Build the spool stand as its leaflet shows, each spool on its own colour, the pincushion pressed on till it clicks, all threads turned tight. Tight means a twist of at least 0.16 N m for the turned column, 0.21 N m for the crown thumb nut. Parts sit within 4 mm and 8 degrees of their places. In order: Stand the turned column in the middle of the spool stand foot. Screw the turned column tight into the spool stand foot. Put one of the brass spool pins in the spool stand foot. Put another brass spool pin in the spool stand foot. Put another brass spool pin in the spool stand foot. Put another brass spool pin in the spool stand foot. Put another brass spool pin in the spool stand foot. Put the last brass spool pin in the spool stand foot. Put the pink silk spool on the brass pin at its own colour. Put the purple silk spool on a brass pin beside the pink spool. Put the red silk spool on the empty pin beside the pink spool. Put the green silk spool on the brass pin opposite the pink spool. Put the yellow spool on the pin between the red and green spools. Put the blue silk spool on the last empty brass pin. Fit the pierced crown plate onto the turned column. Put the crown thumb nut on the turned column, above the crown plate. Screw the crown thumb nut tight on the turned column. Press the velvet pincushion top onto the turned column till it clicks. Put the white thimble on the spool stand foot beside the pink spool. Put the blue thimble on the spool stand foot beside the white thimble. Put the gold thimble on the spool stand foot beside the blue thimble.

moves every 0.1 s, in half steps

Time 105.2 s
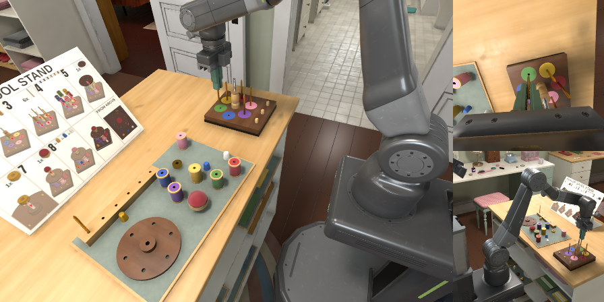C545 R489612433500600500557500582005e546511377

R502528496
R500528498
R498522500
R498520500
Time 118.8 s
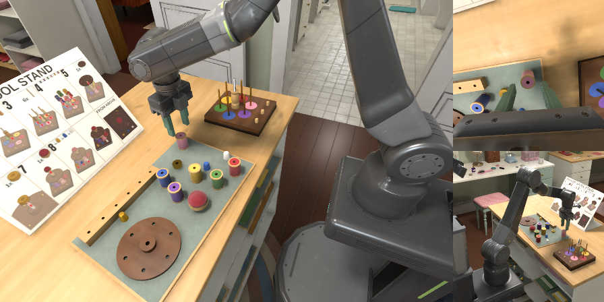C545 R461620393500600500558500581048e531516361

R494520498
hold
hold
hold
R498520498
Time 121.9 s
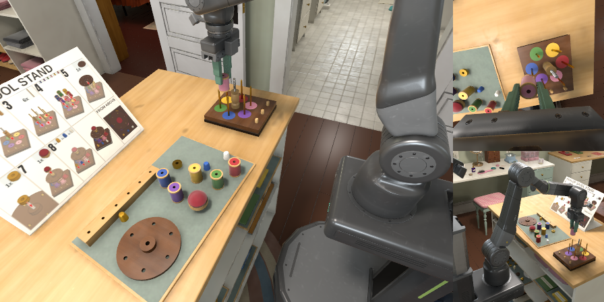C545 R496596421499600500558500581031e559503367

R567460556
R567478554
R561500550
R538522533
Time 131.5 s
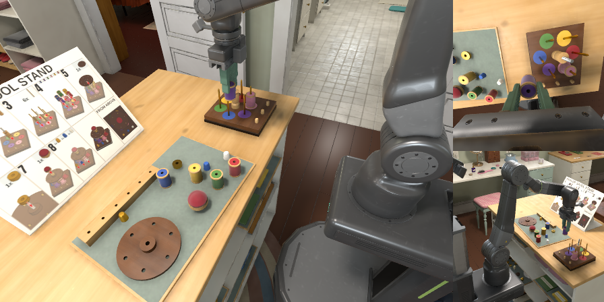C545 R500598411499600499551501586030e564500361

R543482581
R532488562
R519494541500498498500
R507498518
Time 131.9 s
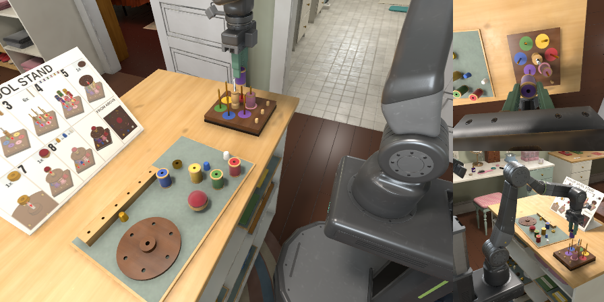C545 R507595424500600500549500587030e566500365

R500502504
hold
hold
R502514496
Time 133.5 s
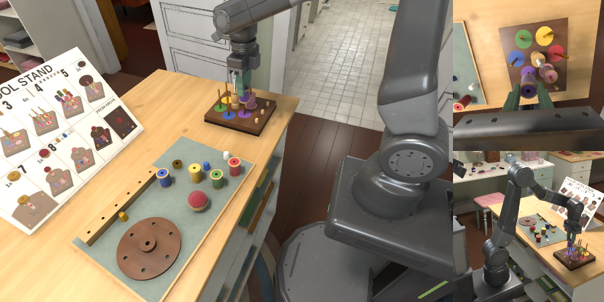C545 R509612423500600500549500587030e562502368

R496556500
R498552500
R498544500
R498532498
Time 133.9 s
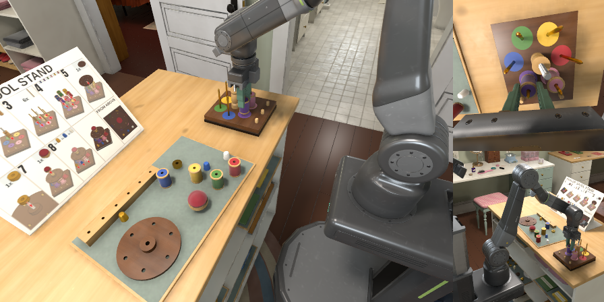C545 R509622423500600500549500587030e556505371

R496522498
hold
hold
hold
R498504500502500500511
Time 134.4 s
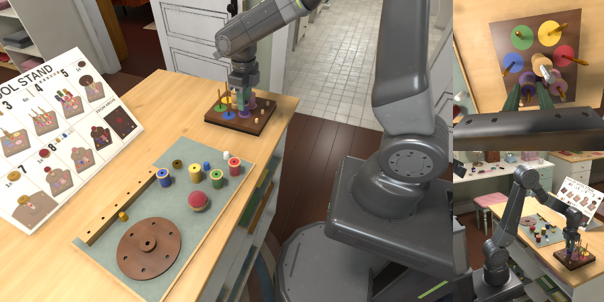C545 R509623423500600500549500587030e555505372

hold
hold
hold
hold
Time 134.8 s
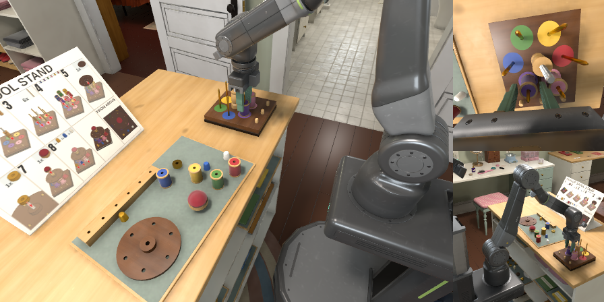C545 R509623423500600501549500587041e555505372

hold
R496500500
R496482500
R496460498
R496434494
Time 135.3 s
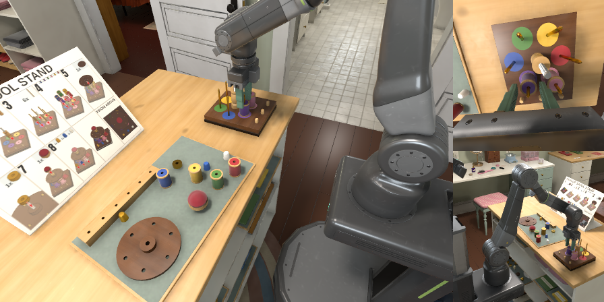C545 R509619423500600501549500587041e558504370

R495422486498502500507
R489446453
R481484419500502500500
R480514401
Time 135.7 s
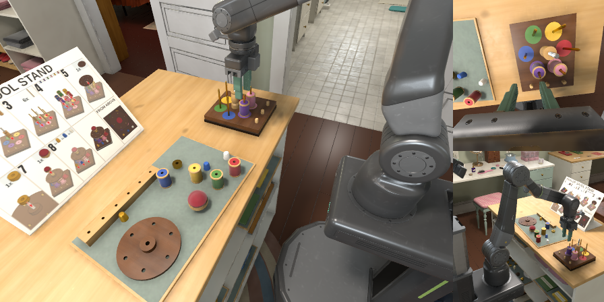C545 R508607413499600500550500586047e565500363

R480528401500502498500
R480536403
R480536401498502500500
R480534401498504502500
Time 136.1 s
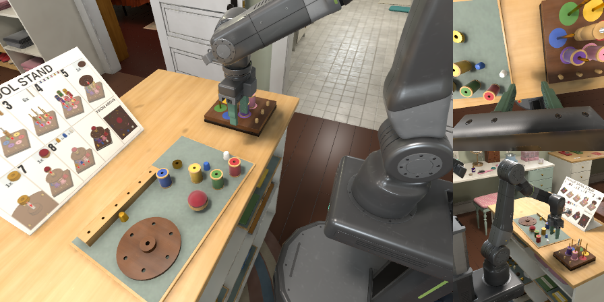C545 R504614388500600501552499586048e565500355

R478534400
R480534405498502500500
R482532411
R484526431500502500500
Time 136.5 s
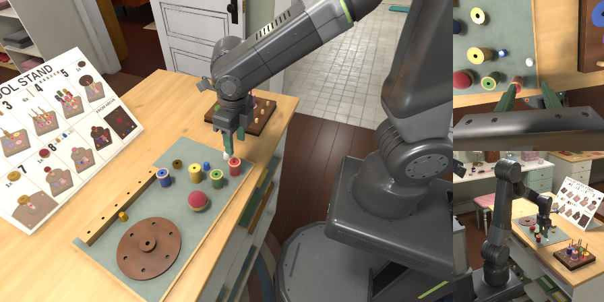C545 R501620371500600500553500585048e562500350

R489518455
R493510480
R496506494498500500500
hold
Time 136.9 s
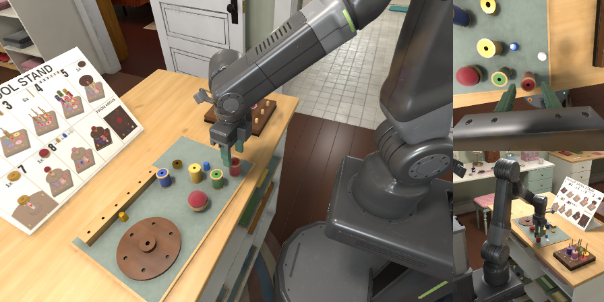C545 R500622365500600501554500584048e561501348

hold
R498518498
R498534498
R496536498
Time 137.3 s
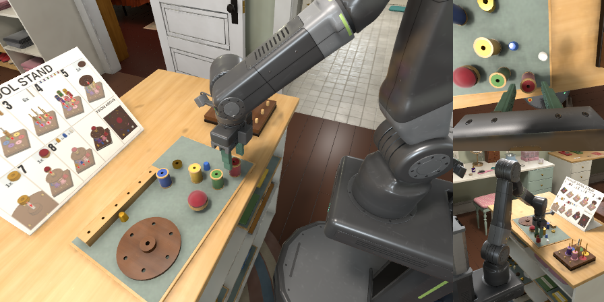C545 R500625364500600500554500584048e558501348

R496530500
R498518500
R498508500
hold
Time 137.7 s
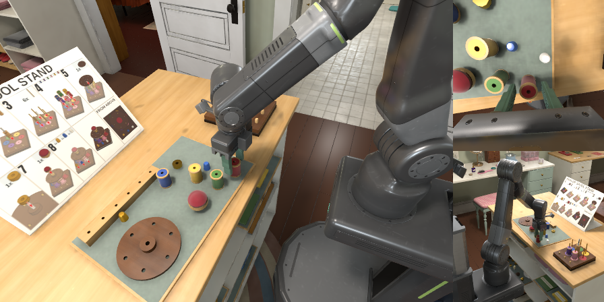C545 R500629365500600500554500584048e555502348

R498502498500500500474
hold
hold
R496504500
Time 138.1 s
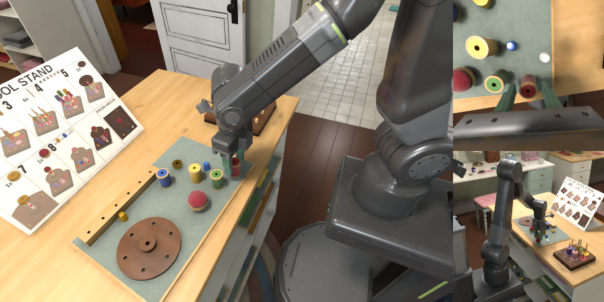C545 R500629364500600500554500584042e556502348

hold
hold
R496500500
R498484504500502500500
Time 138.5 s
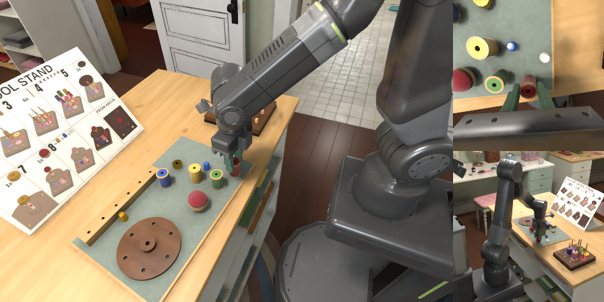C545 R500628365500600500554500584032e556502348

R497466512500506500500
R500450534500510500500
R502442560500512498500
R505446580500512498500
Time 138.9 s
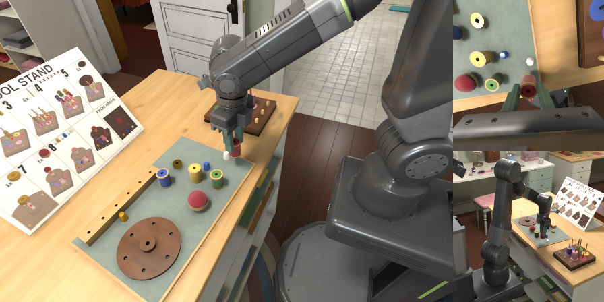C545 R501617374500600500560500580032e563500351

R504454590500514500500
R506460595502514500500
R506462595502514498500
R506462595502514498500
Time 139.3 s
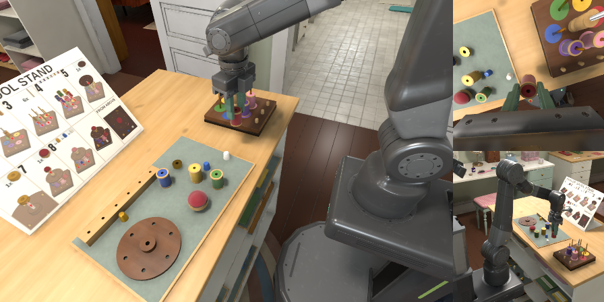C545 R502607395500600500568500573032e567499356

R504462594502514500500
R506462595500514500500
R506462595500514498500
R504462596502514498500
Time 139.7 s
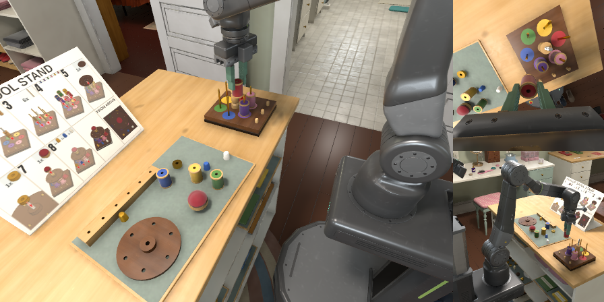C545 R504598416500600499575500566032e566500362

R504464594502514500500
R506464595502512500500
R506466597500512500500
R504484592500514500500
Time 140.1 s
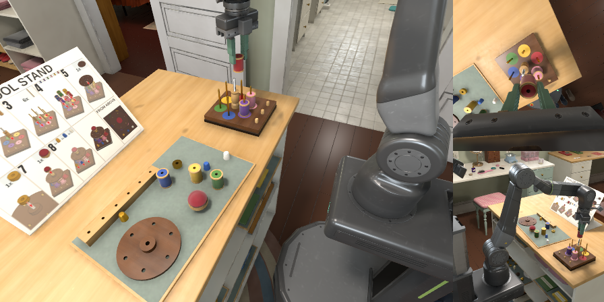C545 R506590437499600499582501558032e563502370

R505508582502514498500
R503526554502510498500
R499532522
R496522504502502500500
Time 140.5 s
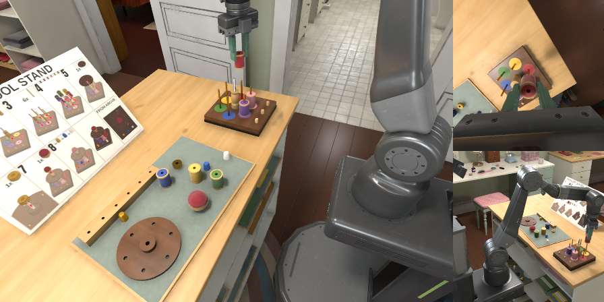C545 R507595447500600500585500553032e558505378

hold
R496504500
hold
R498506498
R500514494
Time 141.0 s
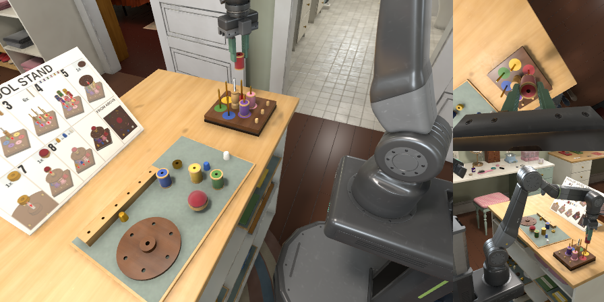C545 R507595447500600500585500552032e558506378

R503524490
R503532488498500500500
R503532492
R500528496
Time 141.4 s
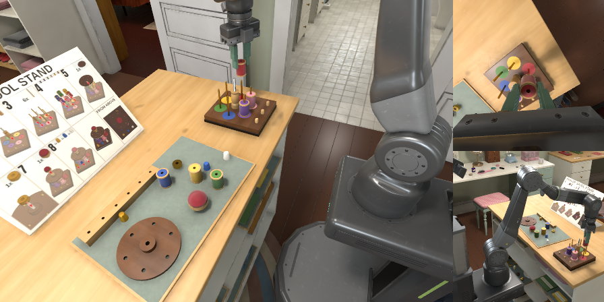C545 R508601445500600500585500553032e558506378

R498522498
R496520498
R496520500
R496518500
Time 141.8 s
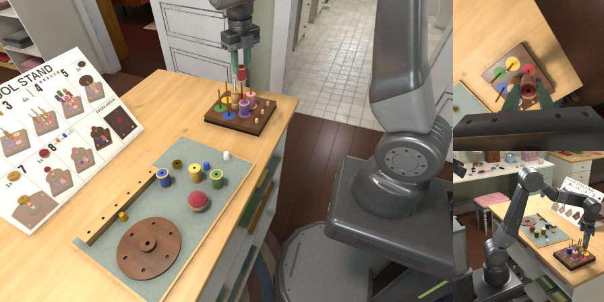C545 R508605445500600500585500553032e557506379

R498518500
R496528500
R496538500
R496550498
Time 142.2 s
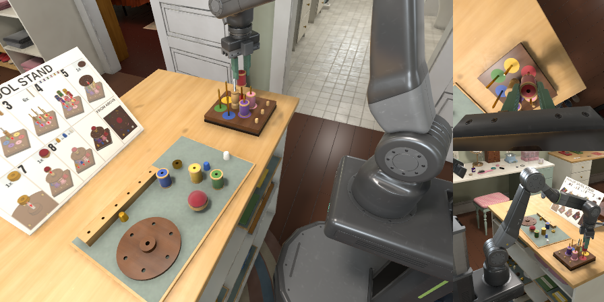C545 R508610445500600500585500552032e555508381

R498556498
R496552500
R498544500
R498532500
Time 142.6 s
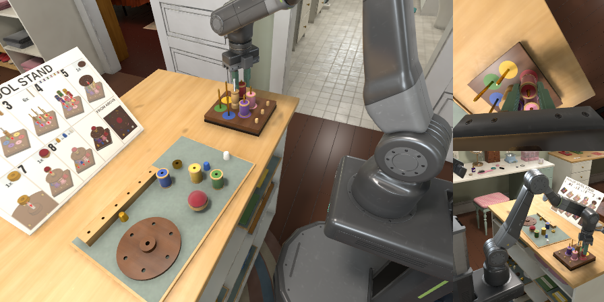C545 R508621445500600500585500552032e551510384

R498522498
R496512498
hold
hold
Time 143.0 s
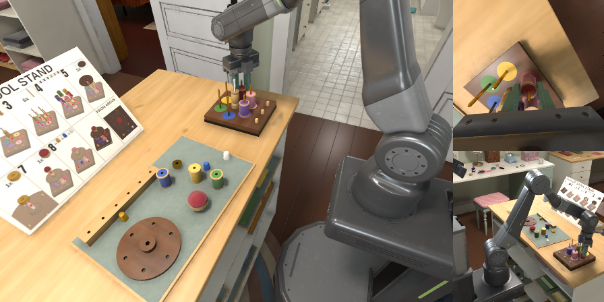C545 R508623445500600500585500553032e550511384

hold
R498504500500500500510
R498504500500500500509
hold
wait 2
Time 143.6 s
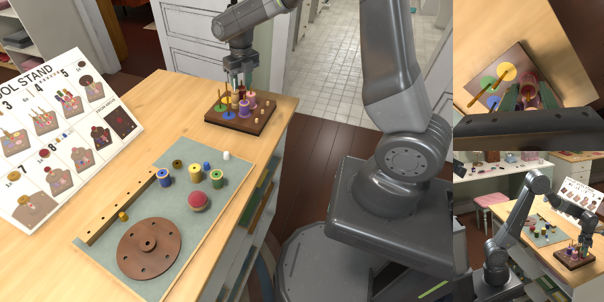C545 R508624445500600500585500552041e550511385

hold
R496490500
R496472500
R496446500
R498422498
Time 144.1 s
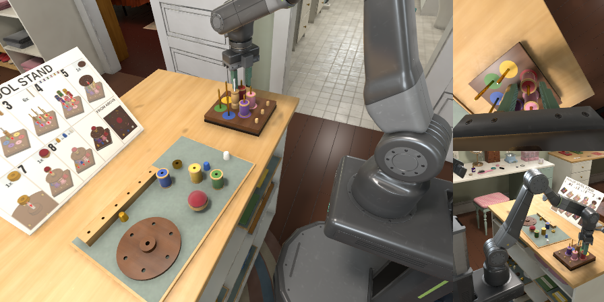C545 R508617445500600500585500552041e553509382

R496406496
R495402492
R490424469500496498507
R482466433500494498500
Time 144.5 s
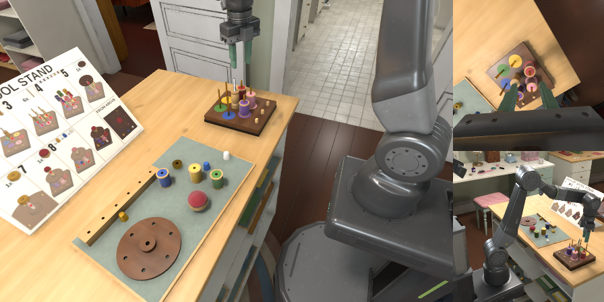C545 R508597442500600500585500553041e560504375

R476504408500494500500
R474526402500494500500
R474534402500494500500
R474536402498494500500
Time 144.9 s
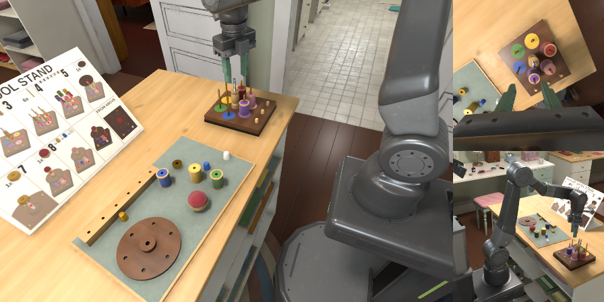C545 R503600421500600501582500557048e562502366

R476534400498494500500
R476534400500494500500
R474534402500494500500
R474536402498494500500
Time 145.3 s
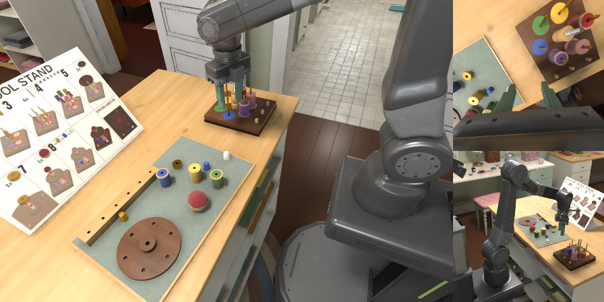C545 R498607400500600501579500561048e562501359

R474536402498494500500
R476536402498494500500
R474534402498494500500
R474534402500494500500
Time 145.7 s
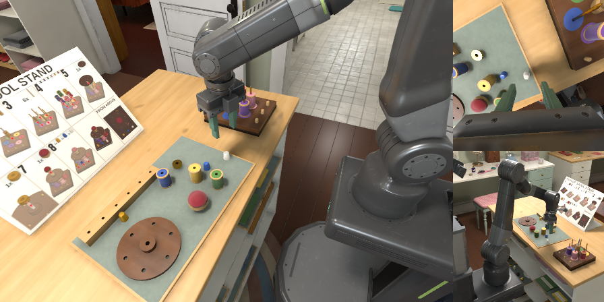C545 R494614378500600500576500565048e559501353

R474534402500494500500
R476534406498494500500
R479528422498496500500
R483520445498496500500
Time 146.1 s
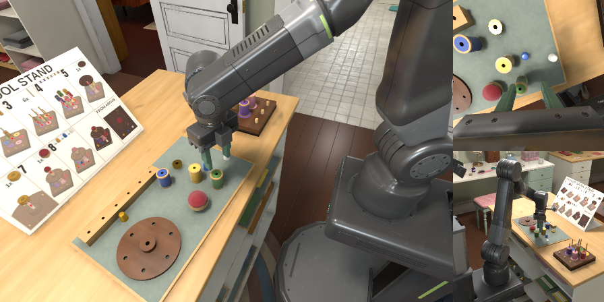C545 R489620359500600501574499568048e554503346

R490512467
R493508486
hold
hold
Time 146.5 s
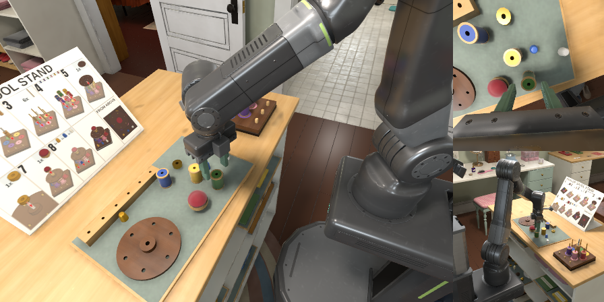C545 R488622355500600500573500568048e553504345

hold
R498518500
R498534500
R496538500
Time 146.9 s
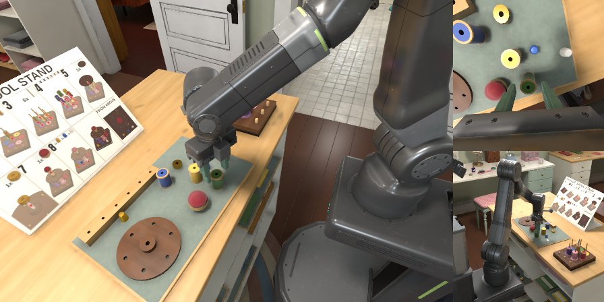C545 R488626355500600500573500568048e551504345

R496530500
R498518498
R498508498
hold
R496504500500500500474
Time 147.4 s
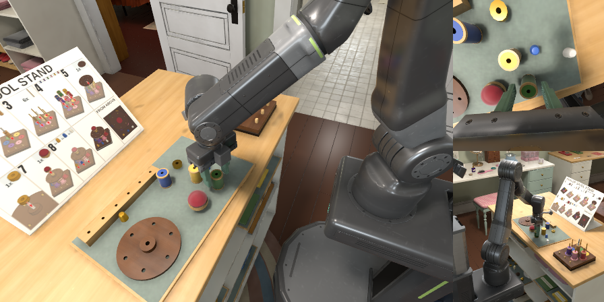C545 R488629355500600500573500568048e548506344

hold
hold
hold
hold
hold
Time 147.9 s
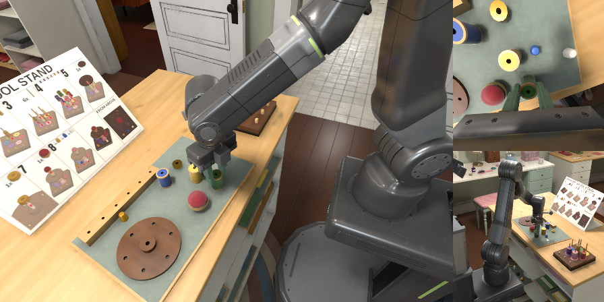C545 R488629355500600500573500568030e548506344

R498500500
R497484508
R497468520500498500490
R497460548500494500500
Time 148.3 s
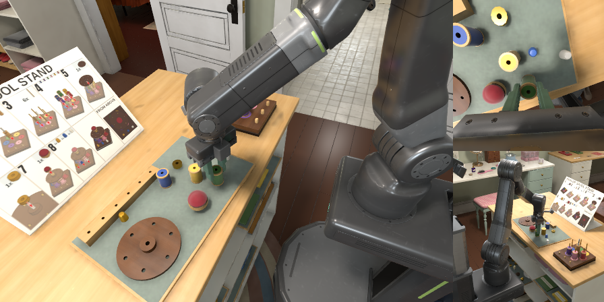C545 R488625357500600500573500569030e551504345

R497462574502494500500
R496464590502494500500
R496466596500492500500
R496466598500492500500
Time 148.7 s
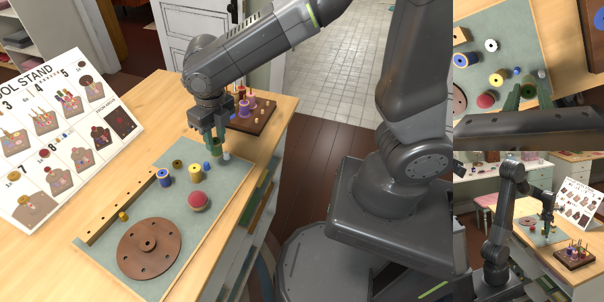C545 R488616375499600499569501573030e555503352

R496468598502494498500
R496468598502494498500
R496468598502494500500
R498468598502494500500
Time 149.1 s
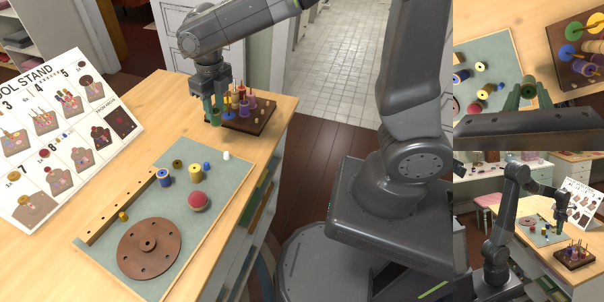C545 R488609397499600500565501576030e555503360

R498466596500492498500
R496466596500492498500
R496468598502494500500
R496470594502494500500
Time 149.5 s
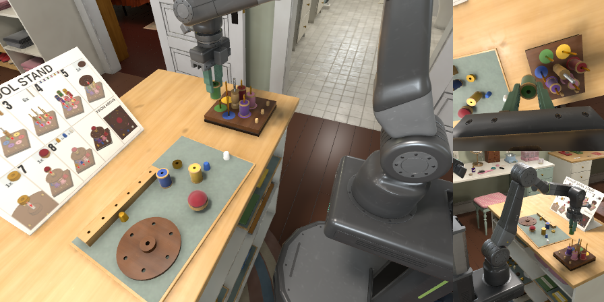C545 R488601418500600500561500579030e552505368

R496470588500494500500
R498478566500496500500
R497488544502498500500
R497496520
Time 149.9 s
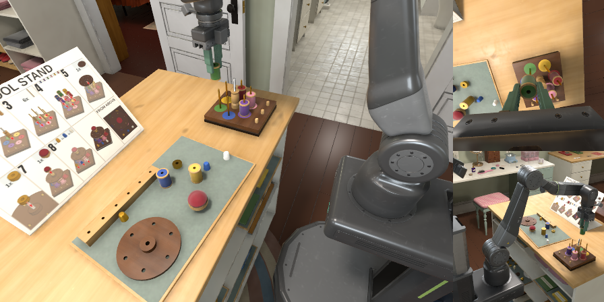C545 R488595433499600500558501581030e550508374

hold
hold
hold
R500514496
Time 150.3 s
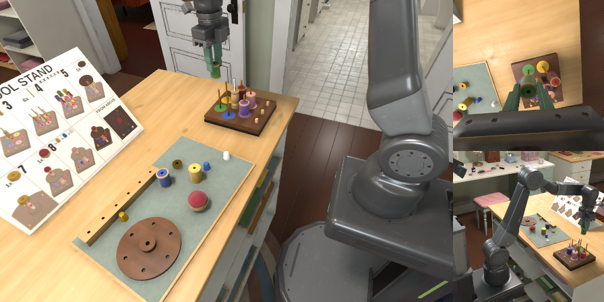C545 R488595434499600500558500581030e550508375

R505526492
R505532492
R502530494
R500528496
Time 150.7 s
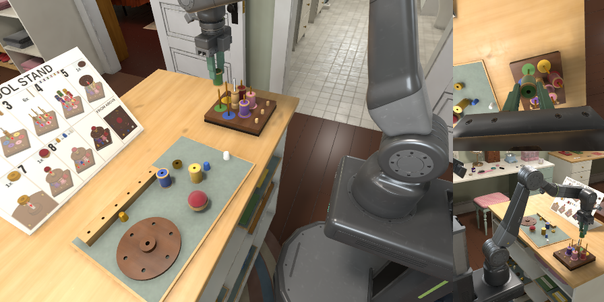C545 R489601433499600500558500581030e550508375

R498524498
R496520500
R498518500
R498518500
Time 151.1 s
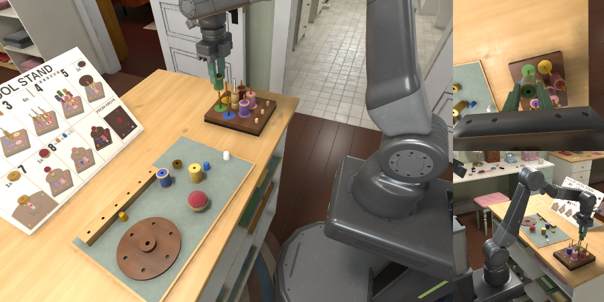C545 R489605433499600500558500581030e549509375

R496520500
R496530500
R496540498
R496548498
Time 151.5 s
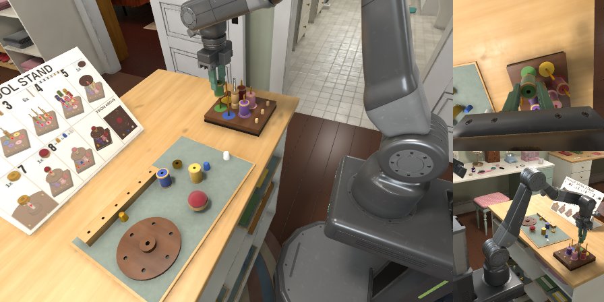C545 R489612433500600500558500581030e547510376

R498554498
R498552500
R498546500
R496534500
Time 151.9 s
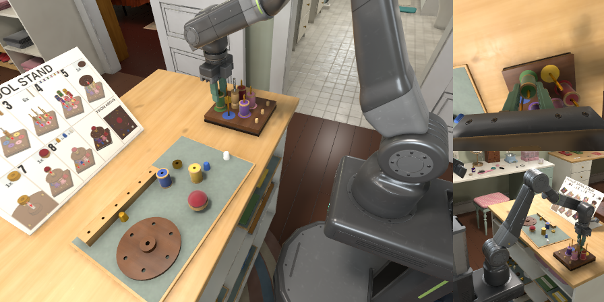C545 R489622433500600500558500581030e542513379

R496522500
hold
hold
hold
R498504500500500498511
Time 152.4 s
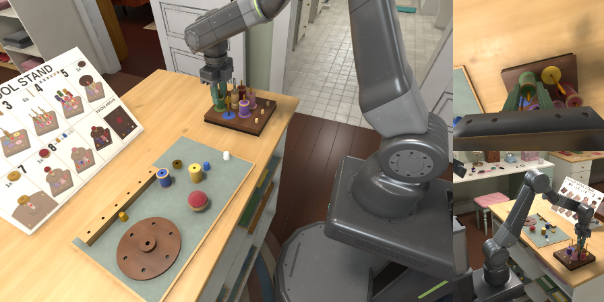C545 R489623433499600500558500581030e542513379

hold
hold
hold
hold
